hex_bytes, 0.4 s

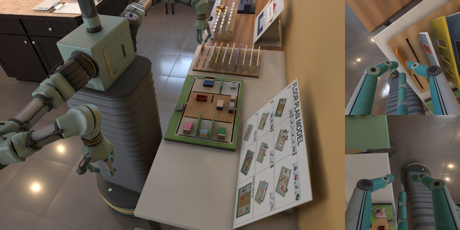R -282 717 488, 0 100 0, -68 0 73, 44, tips 0 -30 147, 26 15 147, -26 15 147. L 134 833 1523, 4 100 -1, 96 -4 -29, 23, tips 0 20 147, 17 -10 147, -16 -9 147. Base. Camera 928, -5 70 71, 100 8 0

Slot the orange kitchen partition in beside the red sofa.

800800800800800800B1680080080080080080080080080080C7FF872800800800D978007E48077E981180881480C807800800800
